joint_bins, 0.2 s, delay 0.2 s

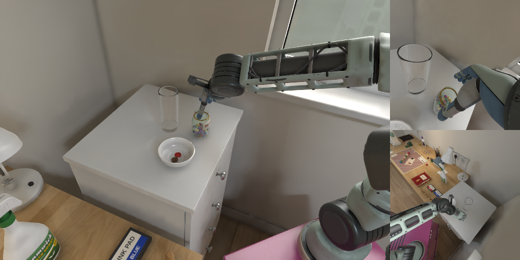R joints 2 -6 44 116 -38 46 99, 676 229 995, 15 27 -95, 87 -49 0, 78, tips 13 -6 105, 18 85 106, 3 85 105, -11 85 102, -24 85 88. Camera 86 501 1465, 69 -30 -66, -37 -93 4

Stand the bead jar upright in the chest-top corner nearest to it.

127 134 131 133 115 126 144 187 128 138 128 128 119 128 128 118 128 128 118 128 129 120 131
